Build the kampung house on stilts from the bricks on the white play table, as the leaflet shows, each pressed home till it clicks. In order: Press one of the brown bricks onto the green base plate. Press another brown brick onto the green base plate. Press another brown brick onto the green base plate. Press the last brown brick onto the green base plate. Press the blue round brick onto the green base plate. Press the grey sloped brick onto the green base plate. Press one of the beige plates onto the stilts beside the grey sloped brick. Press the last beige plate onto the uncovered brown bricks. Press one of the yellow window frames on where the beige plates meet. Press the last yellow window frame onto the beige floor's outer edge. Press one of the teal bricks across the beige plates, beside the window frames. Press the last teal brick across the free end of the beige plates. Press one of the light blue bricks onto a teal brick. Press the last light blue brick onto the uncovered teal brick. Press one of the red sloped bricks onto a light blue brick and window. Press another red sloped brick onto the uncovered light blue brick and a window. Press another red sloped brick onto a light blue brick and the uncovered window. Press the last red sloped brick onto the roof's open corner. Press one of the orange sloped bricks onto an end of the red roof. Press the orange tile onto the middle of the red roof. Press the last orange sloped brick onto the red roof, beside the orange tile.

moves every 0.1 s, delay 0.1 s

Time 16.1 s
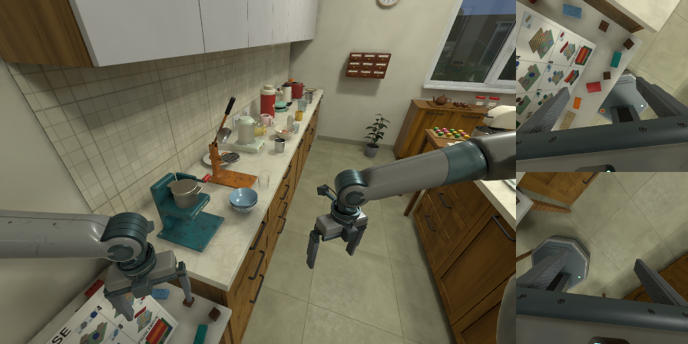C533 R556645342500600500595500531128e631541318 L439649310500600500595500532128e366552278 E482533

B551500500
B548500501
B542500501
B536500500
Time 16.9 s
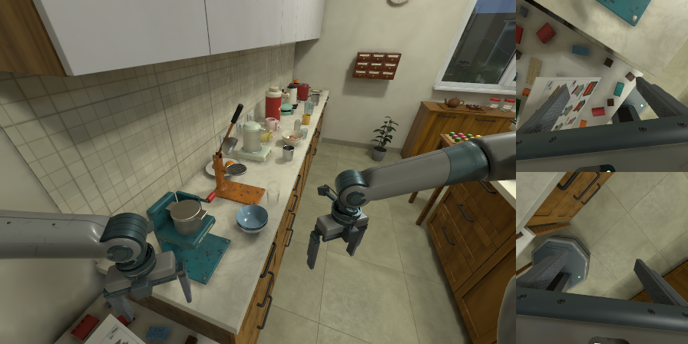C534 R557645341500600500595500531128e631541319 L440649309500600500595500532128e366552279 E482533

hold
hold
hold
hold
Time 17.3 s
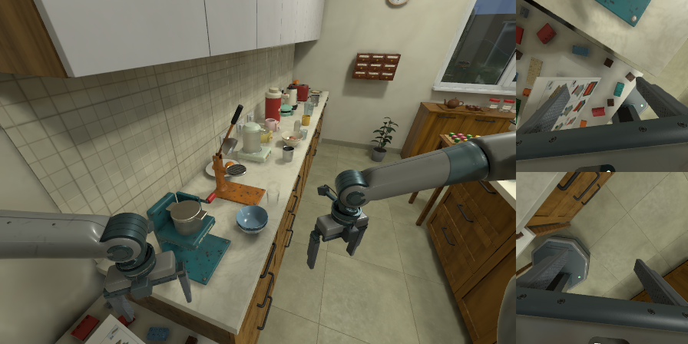C533 R556645342500600500595500531128e630541321 L439649310500600500595500532128e365552281 E482533

E501500
E513505
E537513
E569524
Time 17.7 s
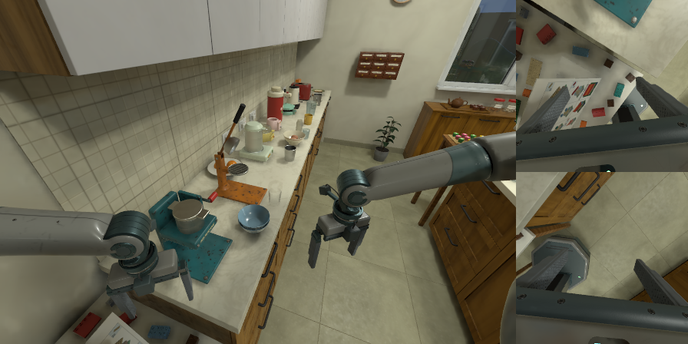C534 R559645340500600500596500529128e632541317 L441649311500600500596500529128e367552283 E483533

E602536
E630545
E649553
E659556
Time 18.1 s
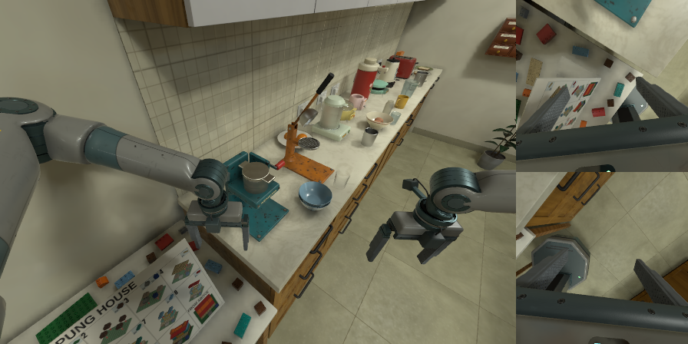C544 R609640300500600500598500479128e662536244 L492644331500600500598500480128e413547342 E512544

E658556
E647552
E626544
E597534
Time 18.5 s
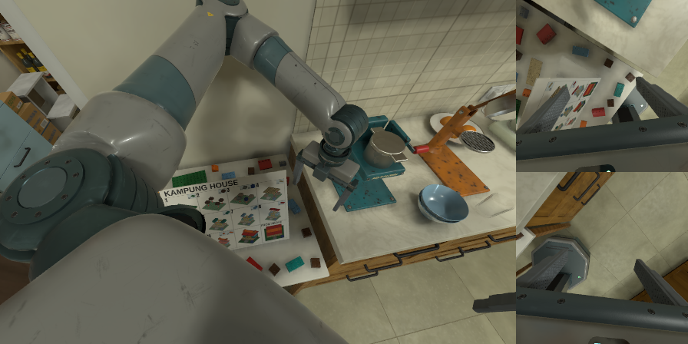C557 R633634224500600500567500425128e643530148 L557638318500600500567500426128e500541374 E548556

E561521
hold
hold
hold
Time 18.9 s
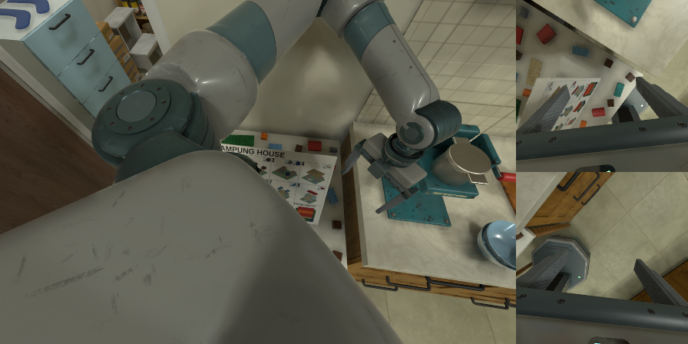C561 R630633198500600500550500413128e624528122 L575637306500600500550500414128e531540372 E560560

hold
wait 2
L499507499500501500480
L500516499500503500460
L501534497500508500500
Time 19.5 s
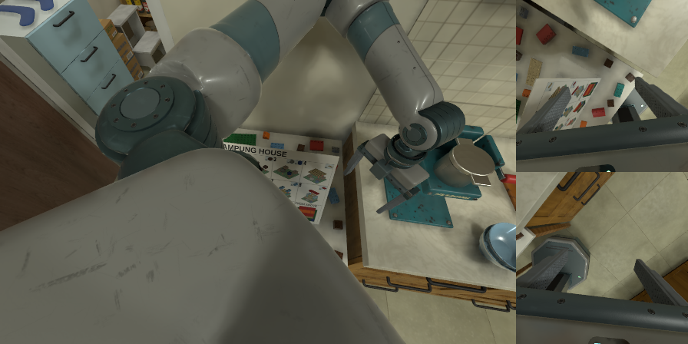C561 R630633197500600500549500413128e624528121 L576638306500600500549500413108e532540372 E560561

L502549496500513500475
L503562494500518500500e516540489
L503568493500522499480e516542487
L503570493500524499500e516544484
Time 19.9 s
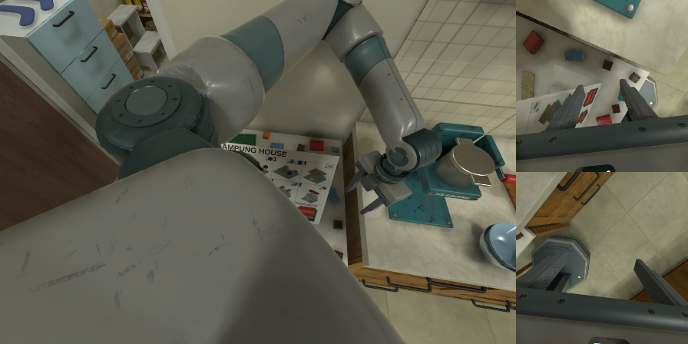C561 R630633197500600500549500413128e624528121 L577655304499600500534500406053e536550370 E560561

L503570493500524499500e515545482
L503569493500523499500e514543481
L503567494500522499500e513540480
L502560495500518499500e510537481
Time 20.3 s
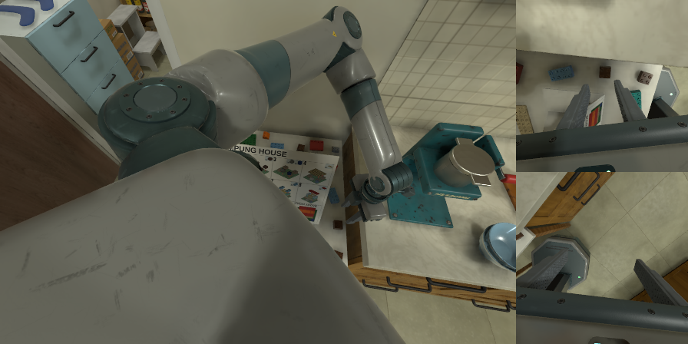C561 R630633197500600500549500413128e623528121 L578680301499600500506500400047e541565364 E560561

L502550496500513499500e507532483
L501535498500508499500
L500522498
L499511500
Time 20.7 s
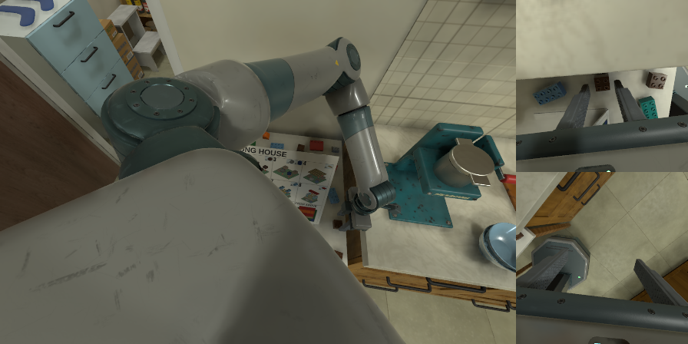C561 R630633197500600500549500413128e623529121 L579698300500600500490500400047e544577358 E560561

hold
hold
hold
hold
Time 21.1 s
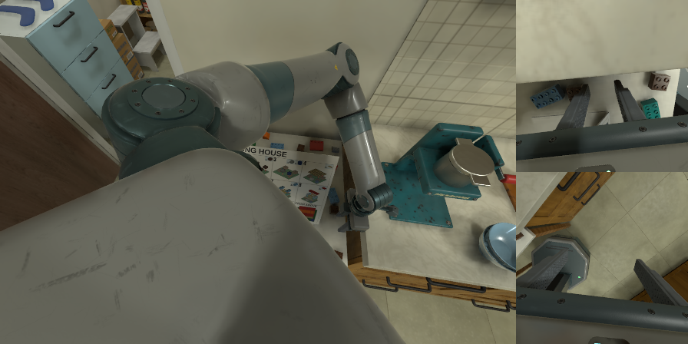C561 R630633197500600500549500413128e624528121 L579700300500600500490500400047e544579357 E560561

L498498502500505500500e496503503
L498497505500511501500e493504505
L497495510500521502500
L497494513500530503500e497495505
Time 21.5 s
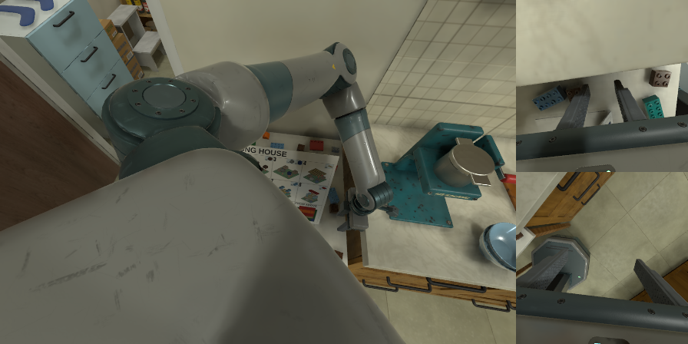C561 R630633197500600500549500413128e624528121 L579699302499600500479500402047e543580358 E560561

L497493514501537503500e498492505
L496493514502541503500e500493503
L497492514502543502500e498496503
L497493515503543503500e501495501
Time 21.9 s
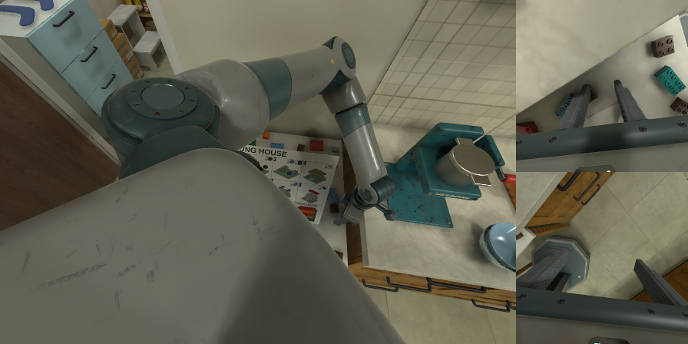C561 R630633197500600500549500413128e623528121 L578697306496600502442500419047e542578359 E560561

L497494514503543502500e499497502
L498495515504543502500e499497502
L498497515503543501500e498496503
L498500515503541501500e494502504
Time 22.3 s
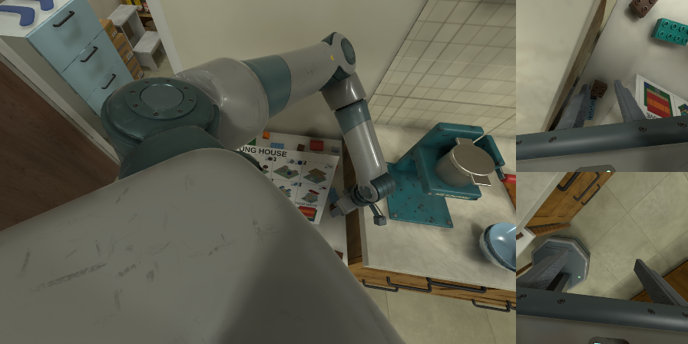C561 R630633197500600500549500413128e623528121 L578695311496600508409500459047e542576360 E560561

L498504513503537501500e495503503
L498507510503531500500e494510501
L499509506502522500500e495511500
L499509503502514500500e494513500
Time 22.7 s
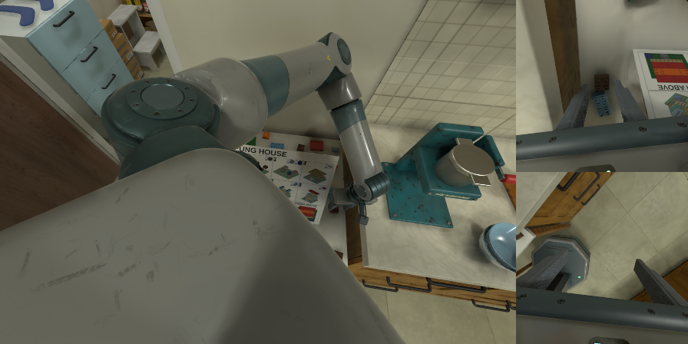C561 R630633197500600500549500413128e624528121 L578697315500599512400500501047e540577362 E560561

L500506501
hold
L499500500500500499500
hold
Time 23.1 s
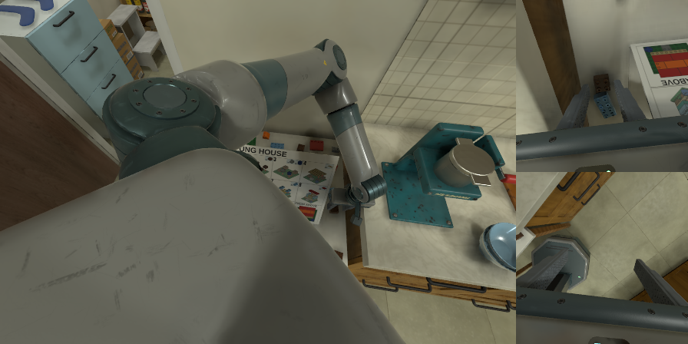C561 R630633197500600500549500413128e623528121 L578699315501599514400499510047e538580361 E560561

hold
L499505502
L498510503500499500500
L498514502
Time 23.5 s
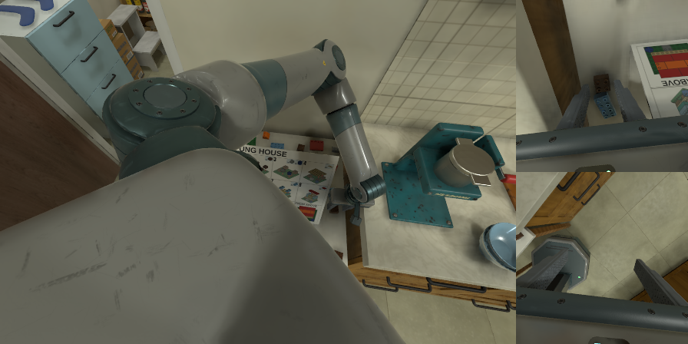C561 R630633197500600500549500413128e624528121 L578700316501599514400500510047e538581362 E560561

L498513501
L499510500
L499507500
hold
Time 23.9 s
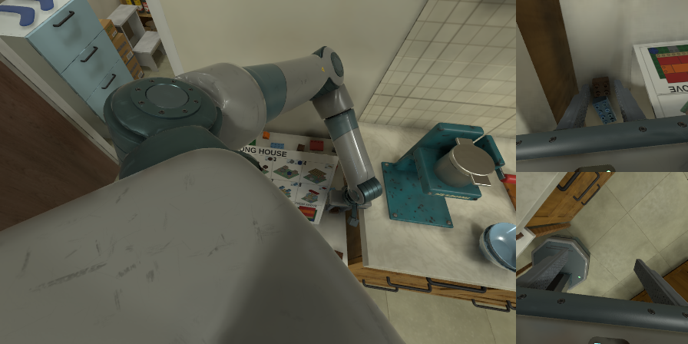C561 R630633197500600500549500413128e623528121 L578704316501599514400500509047e538584360 E560561

hold
hold
L499499501500500500460
L499499501500500500460
L499499501500500500467
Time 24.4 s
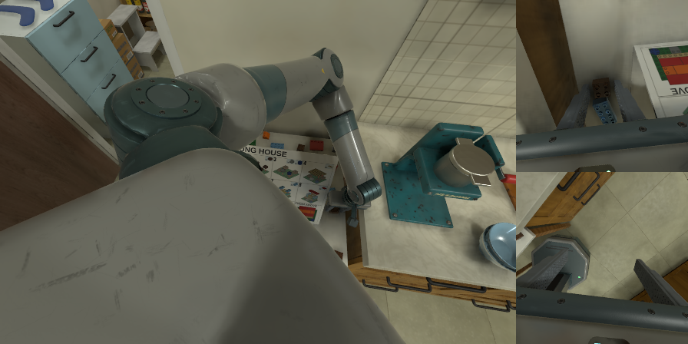C561 R630633197500600500549500413128e624528121 L578705316501599514400500509031e538584360 E560561

hold
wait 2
L499491500
L499480500
L499461500
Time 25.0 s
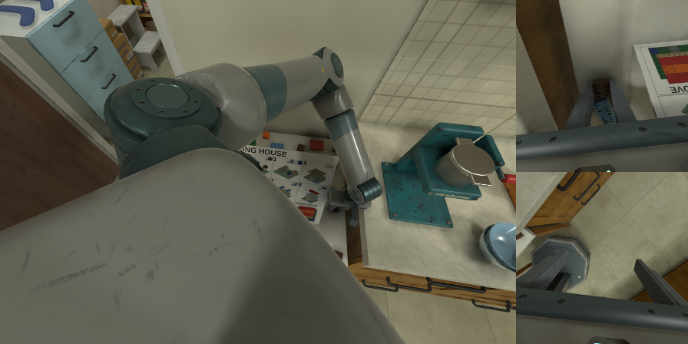C561 R630633197500600500549500413128e624528121 L578703316501599514400500509030e538584360 E560561

L498446500
L498434501e499455516
L499431503
L502436517
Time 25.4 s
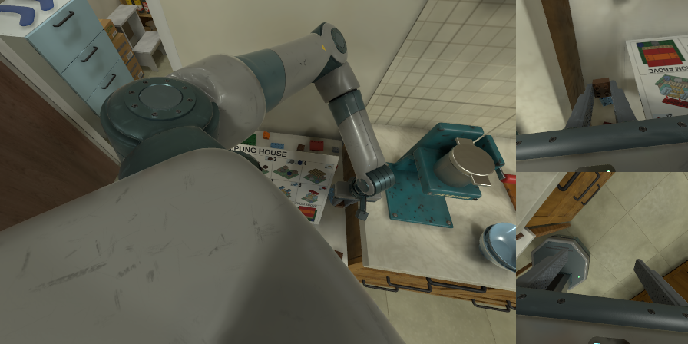C561 R630633197500600500549500413128e624528121 L578685316502599514400501509030e537574365 E560561

L504445533
L508456551
L509465562
L510470568
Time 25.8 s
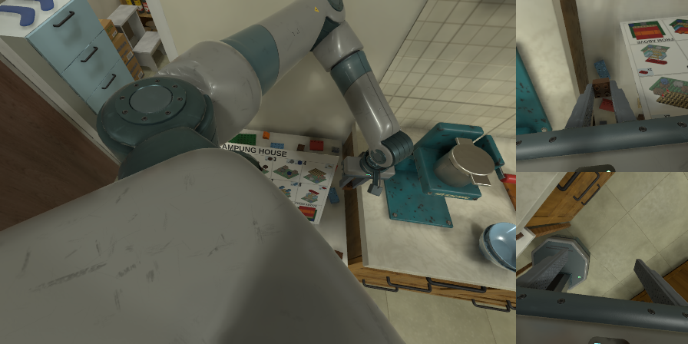C561 R630633197500600500549500413128e623528121 L580666328501599513400500509030e531558372 E560561

L510473569e470475517
L505476569e471478515
L497481567501499500500
L478492557
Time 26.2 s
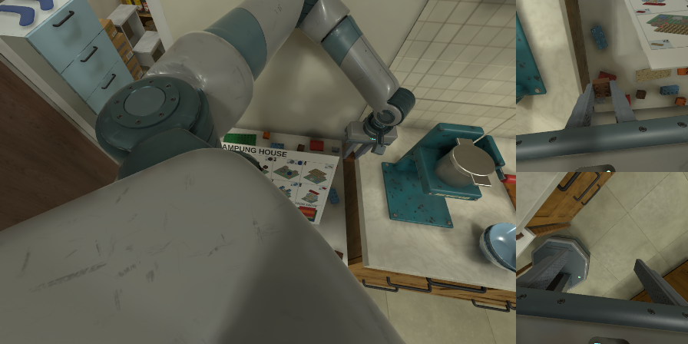C561 R630633197500600500549500413128e624528121 L583657352501599513400500509030e519549379 E560561

L461504545
L445517531
L436524520
L432529513500499500500e439522512
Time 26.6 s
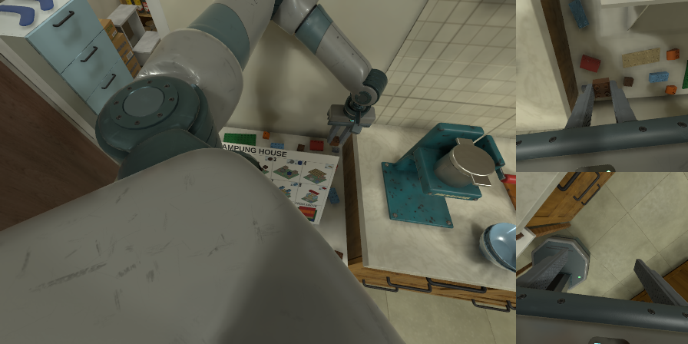C561 R630633197500600500549500413128e624528121 L570659367501599514400500508030e504548385 E560561

L431529510
L431530510
L431529509e440517502
L431530509e439516499
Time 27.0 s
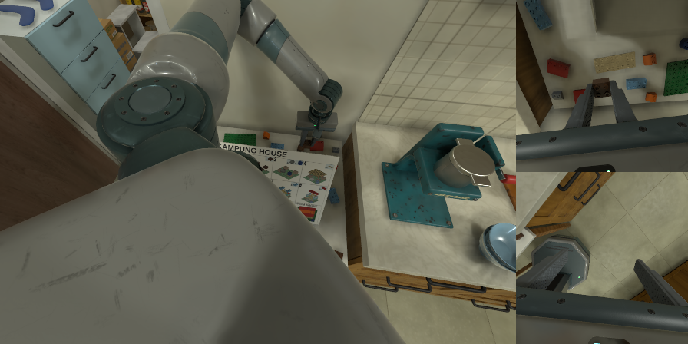C561 R630633197500600500549500413128e624528121 L546670371501599514400500507030e482555388 E560561

L431529510
L431529511500499500500
L431529511
L432528515e448507489
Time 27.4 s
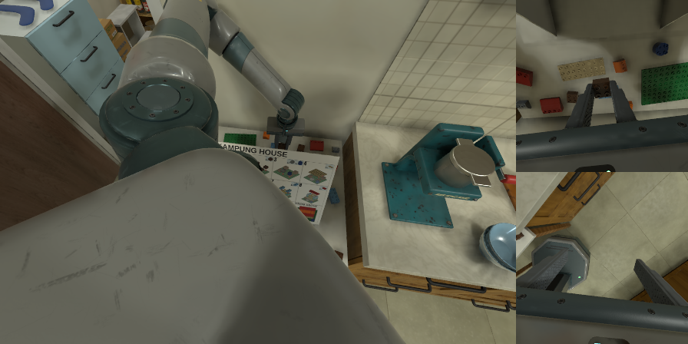C561 R630633197500600500549500413128e624528121 L522681375501599513400500507030e462560387 E560561

L434527521e453502489
L439524532
L447522540
L460524540
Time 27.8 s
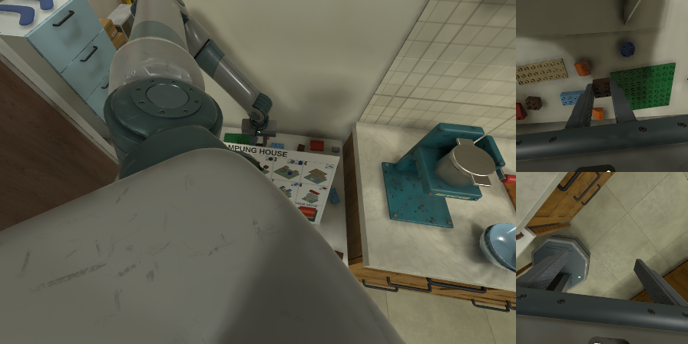C561 R630633197500600500549500413128e624528121 L500690383501599513400500506030e445560383 E560561

L472527533
L486525520e508512501
L494520508e509513501
L498511501
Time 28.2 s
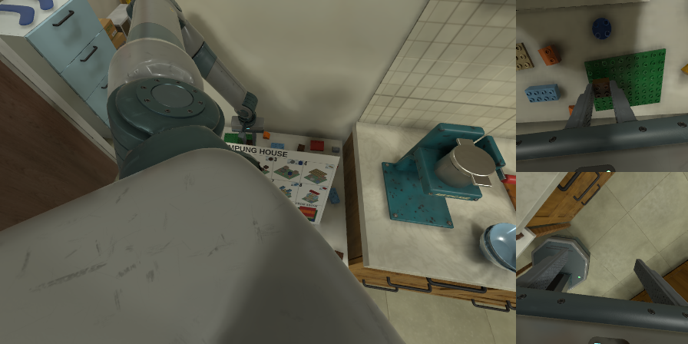C561 R631633197500600500549500413128e624528121 L491699394501599513400500507030e442561382 E560561

hold
hold
hold
hold
hold
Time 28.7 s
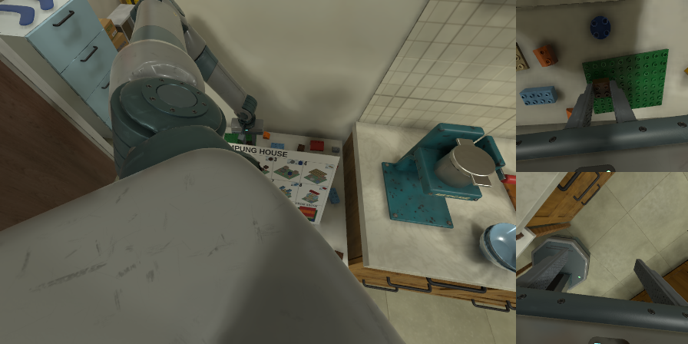C561 R631633197500600500549500413128e624528121 L491701394501599513400500506030e443564382 E560561

hold
L500499499
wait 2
L499499498500499500500
L498500498
L498502498
L498503499500499500500
L498502499
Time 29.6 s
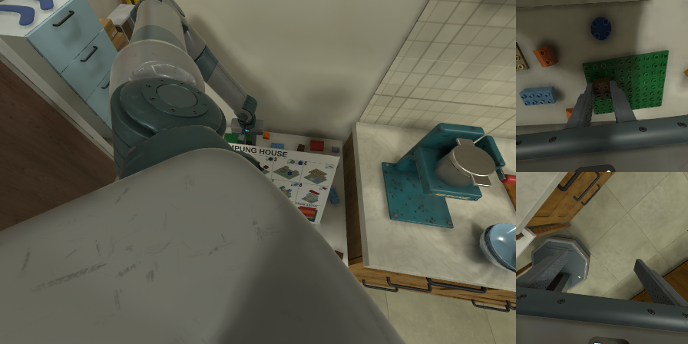C561 R630633197500600500549500413128e624528121 L491702394501599513400500506030e443564382 E560561

L497500500
L498500501
L500500502
L503500500
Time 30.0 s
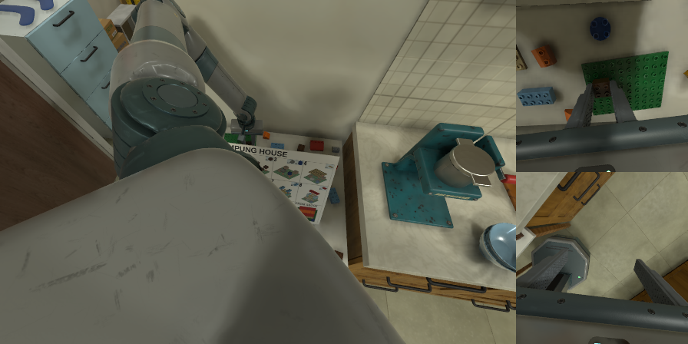C561 R630633197500600500549500413128e624528121 L490702394500599513400500505030e443564382 E560561

L504499498
L501499495
L498500495
L497502497
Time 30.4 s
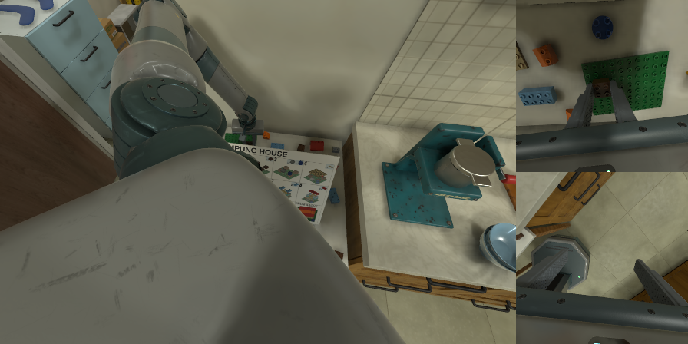C561 R630633197500600500549500413128e624528121 L491702394500599513400500505030e444564382 E560561

L498504500
L498507501
L498509501
hold
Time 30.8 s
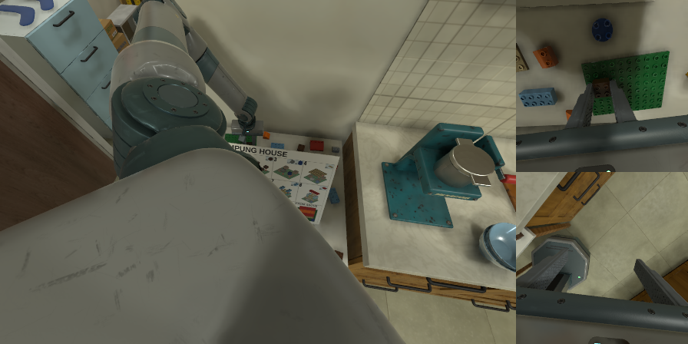C561 R631633198500600500549500413128e624528121 L491703394501599513400500505030e444565383 E560561

hold
L498503501
L498500501
L498499501
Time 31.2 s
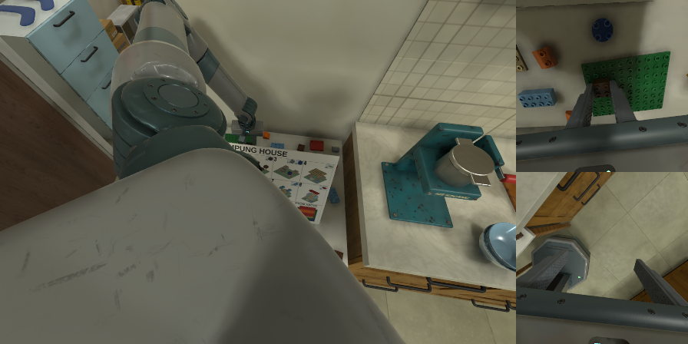C561 R631633198500600500549500413128e624528122 L491703394501599513400500505030e444565383 E560561

hold
hold
hold
hold
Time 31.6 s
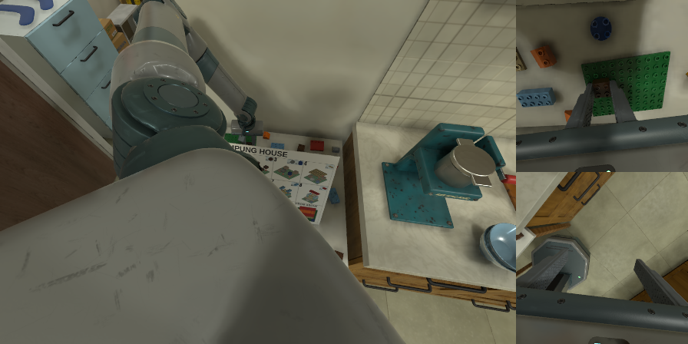C561 R631633197500600500549500413128e624528121 L490703394501599513400500505030e444565382 E560561

L500499499500500500510
L500499499500500500508
hold
hold
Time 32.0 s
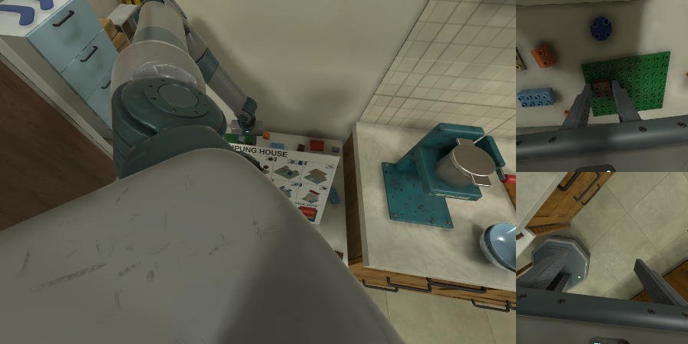C561 R631633197500600500549500413128e624528121 L490703394500599513400500505038e444565382 E560561

L500498499
L499493499
L499485499
L499472500
L499462500
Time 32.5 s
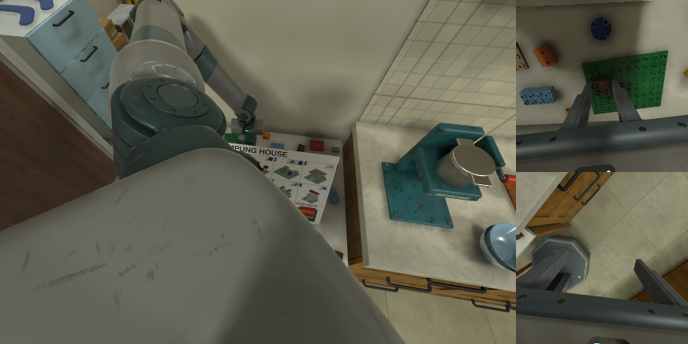C561 R630633197500600500549500413128e624528121 L490700394500599513400500505038e443564382 E560561

L500458499
L499462498
L500471499
L500481499
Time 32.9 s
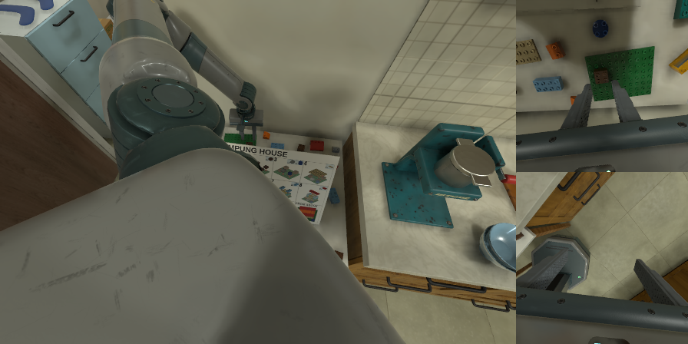C561 R631633197500600500549500413128e624528121 L490687394501599513400500505038e434557380 E560561

L500490500
hold
hold
L499499499
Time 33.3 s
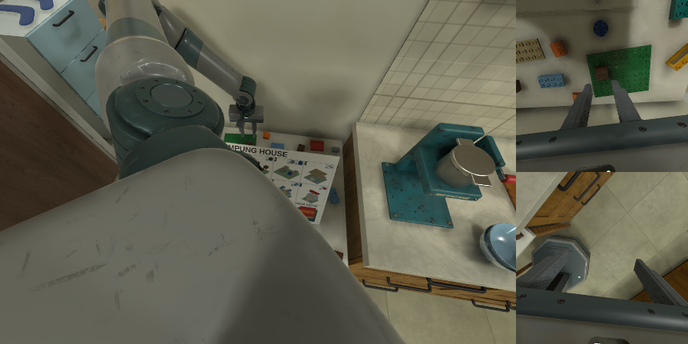C561 R631633197500600500549500413128e624528121 L491684394500599513400500505038e431555379 E560561

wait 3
B499499504
B498496515
B497492531
B496487546
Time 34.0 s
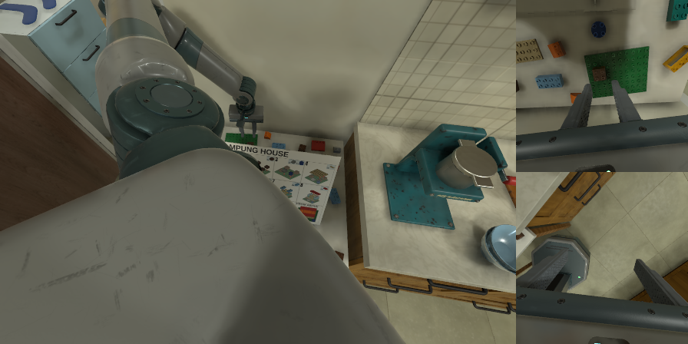C561 R630633197500600500549500413128e624528121 L490684394500599513400500505038e431555378 E560561

B495484558
B494482567
B494481572
B494480573
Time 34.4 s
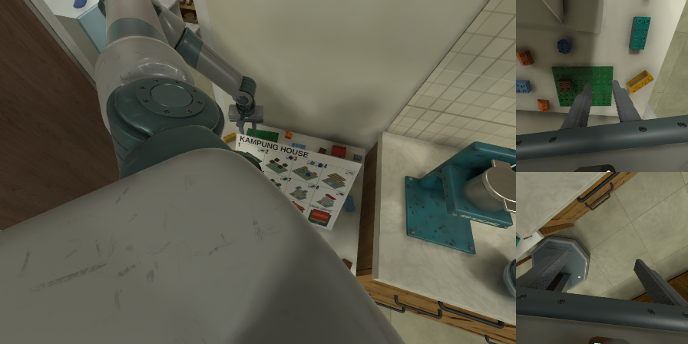C561 R630633197500600500549500413128e624528121 L490683394500599513400500505038e431555379 E560561

B494481569
B495483561
B496487550
B497491536
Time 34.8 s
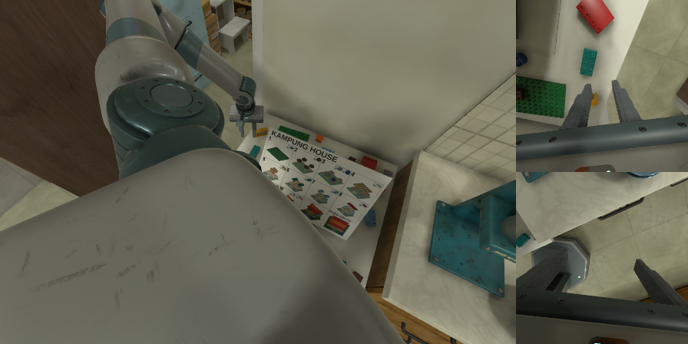C561 R631633198500600500549500413128e625528121 L491684394501599513400500505038e431555379 E560561

B498495519
hold
hold
hold
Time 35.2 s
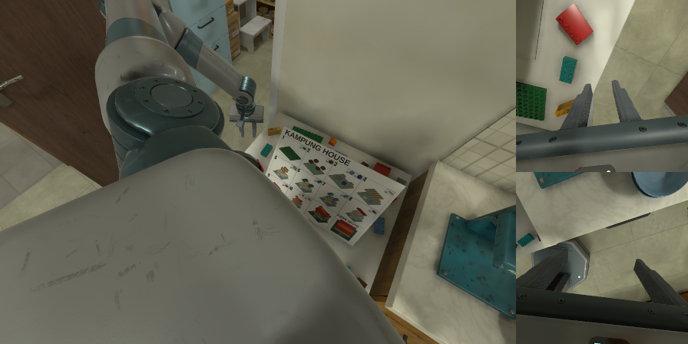C561 R631633198500600500549500413128e625528121 L491684394501599513400500505038e431555379 E560561

hold
hold
E497500
E478498
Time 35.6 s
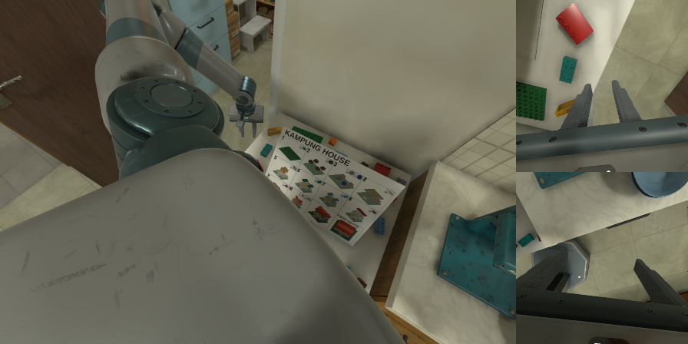C561 R631633197500600500549500413128e624528121 L490684394500599513400500505038e431555379 E560561

E449496
E420493
E407492
E417493
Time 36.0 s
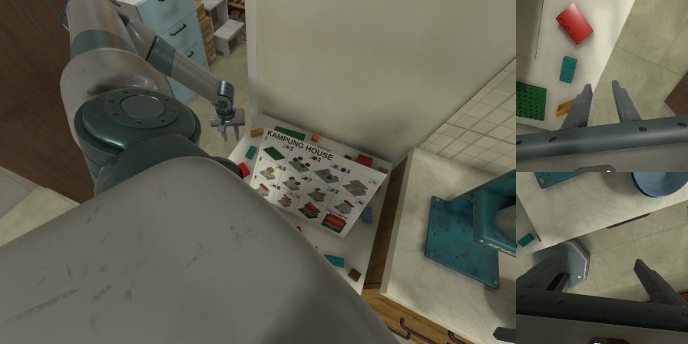C560 R634633218500600500562500422128e640529142 L464684390498599513401500489038e408556365 E551560

E445495
hold
hold
hold
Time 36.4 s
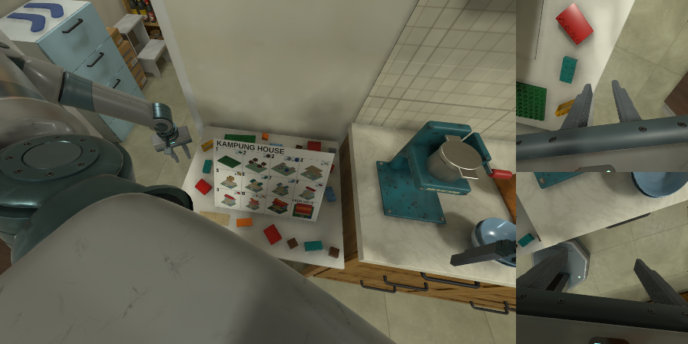C559 R631634255500600500582500443128e658529183 L420684373495599512408500462038e373556333 E535558

hold
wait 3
R500499499e500502500 L500498499e499502499
Re499505498 Le497505497
Re498508496 Le494509494
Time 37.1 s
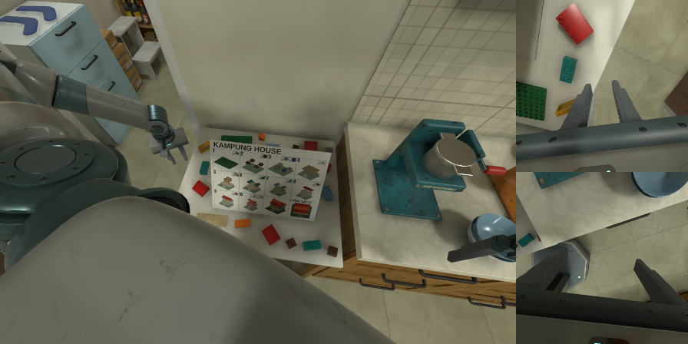C559 R631633257500600500583500444128e659529185 L418683372494599512408500460038e371556331 E534558

Re498510495 Le493512492
Re498511495 Le493513492
Re498511496 L500499499e494512493
R500500499 L500500499e496509495
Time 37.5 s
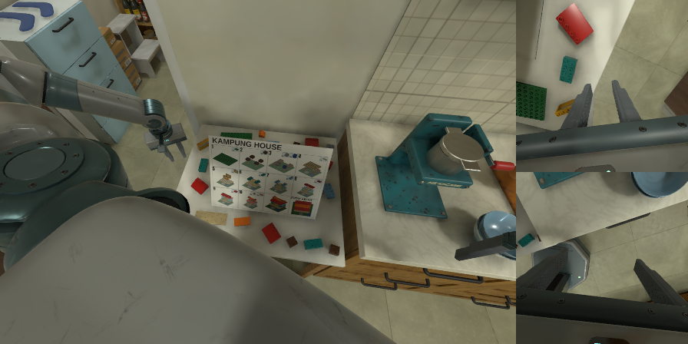C559 R631627257500600500583500444128e658526183 L418678372495599512408500460038e369553329 E534558

hold
hold
R500499499
hold
hold
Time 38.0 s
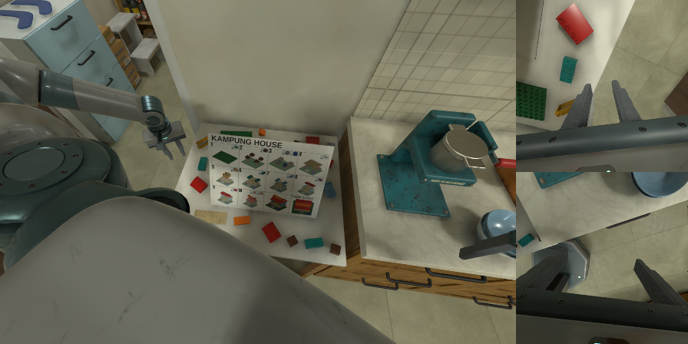C559 R631625257500600500583500444128e658526182 L418676372495599512408500460038e368553327 E534558

L504499491500500500503
L509498481500500500505
L517498462499500499500
L524498447498499499500
L530499434497499498500
